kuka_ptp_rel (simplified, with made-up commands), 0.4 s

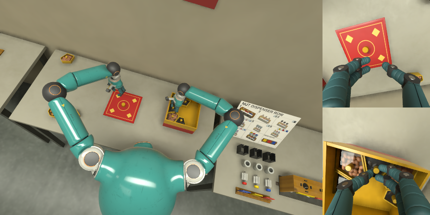R joints 119 63 -98 104 107 -73 51, 480 -152 106, -1 2 -100, 98 20 0, 5, tips 0 -14 145, 12 13 147, -12 4 144. L joints 126 71 -104 100 -68 77 115, 502 229 153, 1 0 -100, 40 92 0, 26, tips 0 22 146, 12 -21 146, -12 -21 147. Torso joints 442. Base. Camera -77 30 1208, 44 -8 -89, 11 -98 14

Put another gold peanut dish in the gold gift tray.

R: PTP_REL {A1 3.03, A2 -0.07, A3 0.29, A4 -0.36, A5 2.64, A6 -1.96, A7 0.03}
R: GRIP(25.3)
R: SET_thumb({thumb_x 0.0, thumb_y -7.3, thumb_z 0.1})
R: SET_index({index_x 0.0, index_y 6.9, index_z 0.1})
R: SET_middle({middle_x 0.0, middle_y 13.7, middle_z 1.9})
L: PTP_REL {A1 0.00, A2 0.03, A3 -0.01, A4 0.05, A5 -0.01, A6 -0.02, A7 0.02}
L: GRIP(25.7)
